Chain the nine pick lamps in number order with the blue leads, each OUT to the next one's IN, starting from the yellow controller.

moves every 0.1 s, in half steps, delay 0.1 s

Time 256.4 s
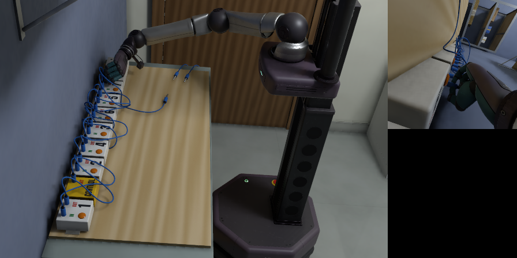C538 R431759654416540462539495408001t516535606i518557608m507545563r490543556l478542551e546714709

hold
hold
hold
R503510497t503514493i503486492
R503502497t501500500i500499500
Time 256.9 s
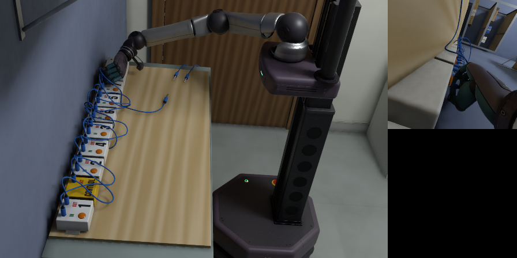C538 R431759654416539462539494408001t515535605i518557608m507545563r490543556l478542551e545715709

R501500496t500498500i500502500
Rt500495501i499504500
Rt501492501i499507499m500499503r500499502l500499501
R504498498t502492502i499507500m500499506r500498506l501497503
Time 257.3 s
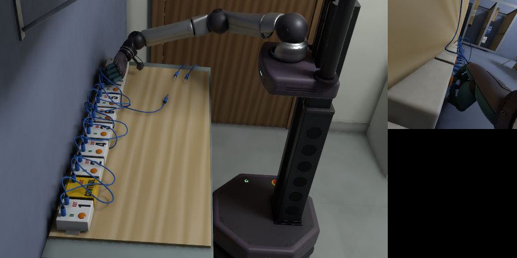C538 R431760654417540462539495408004t515533606i518560608m507545563r490543556l478542551e546715709

R516492504t502497500i499504500m500500507r500499505l501498505
R529484511501498499500t502501500i500501500m500500506r500499503
R554470516504492493500m500500506r500500502
R577458518510484484500r500500502l500501503
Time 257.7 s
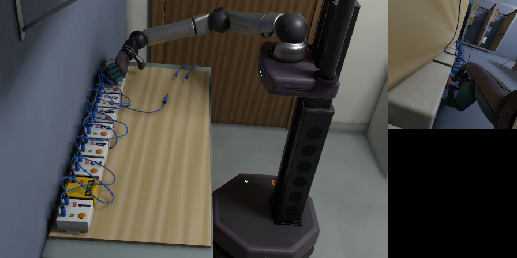C538 R433759655417541462540495408012t517527607i517566608m507544571r490541561l478539555e547714711

R595450514516474471500r500500502
R602448504525464460500r500500502l500500502e502396524
R596456492530456454500r500500502l500500501
R587466484536454451500r500500502l500500501
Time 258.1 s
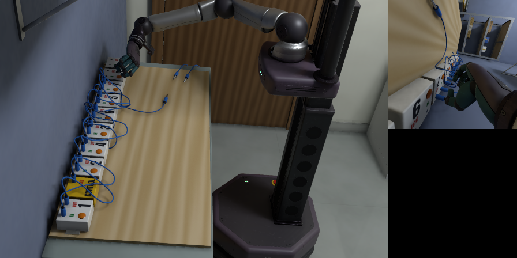C538 R446752656428554456550496413011t518528607i518566608m507544574r490541563l478540558e552702718

R580478477540452452500l501500501
R577486471544452457500r500500502
R576494470547452459500
R574500466549454464500
